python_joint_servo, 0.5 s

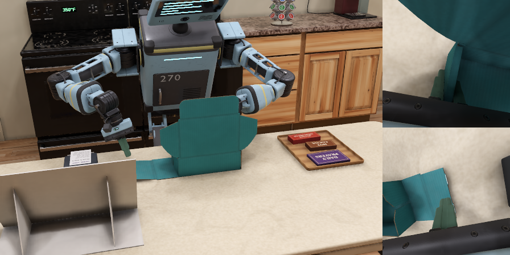R joints 99 59 -71 101 85 -72 43, 552 -291 824, 19 28 -94, -4 -95 -30, 0. L joints 100 31 -85 98 48 -78 70, 587 126 763, 42 1 -91, 1 -100 0, 10. Torso joints 350. Base. Camera 2013 -328 1559, -90 17 -40, 20 98 -3
right.servo_j([1.726, 1.035, -1.245, 1.762, 1.479, -1.260, 0.746])
right.gripper.move(0.000)
left.servo_j([1.747, 0.535, -1.476, 1.714, 0.842, -1.370, 1.227])
left.gripper.move(0.010)
torso.move(0.350)
base.move(0.000, 0.000, 0.000)

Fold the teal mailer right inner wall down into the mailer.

right.servo_j([1.761, 0.818, -1.403, 1.573, 1.328, -1.476, 0.752])
left.servo_j([1.734, 0.532, -1.487, 1.711, 0.815, -1.350, 1.236])
left.gripper.move(0.009)
